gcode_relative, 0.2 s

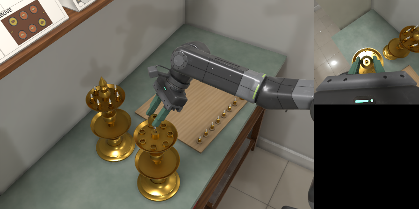R 612 -74 1164, 41 38 -83, 67 -74 0, 38. Base. Camera 346 550 1912, 26 -65 -72, -94 -34 -4

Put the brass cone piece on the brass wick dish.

G91 G1 X0.1 Y-0.3 Z-3.6 A0.0 B0.0 C0.0 S0.0
